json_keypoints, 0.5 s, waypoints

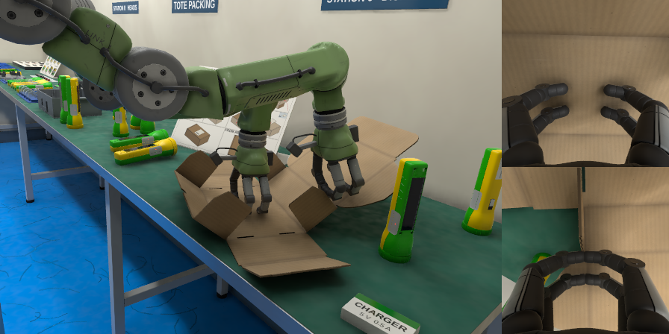R 624 -124 79, 27 0 -96, 0 100 0, 0, tips 19 -6 129, 18 4 129, -18 5 129, -18 -6 129. L 478 4 1, 1 0 -100, 0 100 0, 46, tips 18 32 131, 18 -31 130, -18 -31 131, -18 31 131. Base. Camera 222 -737 355, 31 90 -31, 95 -30 7
{"right": {"points": [592.1, -123.9, 194.4, 624.1, -133.6, 78.8, 624.1, -113.6, 78.8], "thumb": [18.7, -6.0, 129.0], "index": [18.4, 3.6, 129.1], "middle": [-18.4, 4.6, 128.9], "ring": [-18.4, -5.8, 128.6]}, "left": {"points": [477.7, 3.9, 120.8, 478.4, 36.8, 0.7, 478.5, -29.6, 0.8], "thumb": [17.9, 31.5, 130.7], "index": [18.4, -30.9, 130.4], "middle": [-18.4, -31.3, 130.6], "ring": [-18.4, 31.0, 130.5]}, "base": [0.0, 0.0, 0.000]}

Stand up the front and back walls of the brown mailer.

{"right": {"points": [535.8, -123.8, 199.1, 566.5, -133.6, 83.1, 566.5, -113.6, 83.1], "thumb": [18.9, 6.6, 119.3], "index": [18.4, -16.8, 114.0], "middle": [-18.4, -17.4, 113.4], "ring": [-18.4, 16.4, 114.1]}, "left": {"points": [477.2, 5.0, 111.5, 477.1, 41.8, -8.4, 477.2, -31.3, -8.6], "thumb": [18.9, 32.5, 132.7], "index": [18.4, -35.8, 133.3], "middle": [-18.4, -33.4, 132.4], "ring": [-18.4, 31.9, 132.5]}, "base": [-0.2, 0.0, 0.000]}
